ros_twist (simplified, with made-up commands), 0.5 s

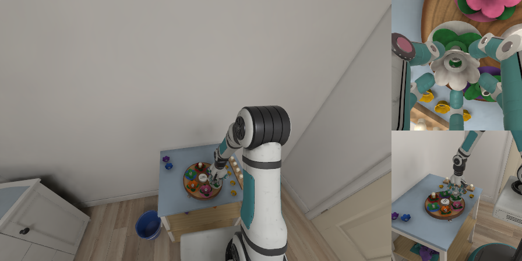R 478 -20 81, 6 0 -100, 100 6 6, 54, tips 0 -35 147, 33 -11 147, 21 29 146, -21 29 146, -34 -11 146. Base. Camera 27 176 873, 77 -10 -63, -13 -99 0

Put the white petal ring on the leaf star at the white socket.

twist: {linear: {x: -0.001, y: 0.001, z: -0.013}, angular: {x: 0.00, y: -0.02, z: -0.02}}
gripper: {position: 0.039}
thumb: {thumb_x: 0.000, thumb_y: 0.000, thumb_z: 0.000}
index: {index_x: 0.000, index_y: 0.000, index_z: 0.000}
middle: {middle_x: 0.000, middle_y: 0.000, middle_z: 0.000}
ring: {ring_x: 0.000, ring_y: 0.000, ring_z: 0.000}
little: {little_x: 0.000, little_y: 0.000, little_z: 0.000}
cmd_vel: {linear: {x: 0.000, y: 0.000}, angular: {z: 0.000}}
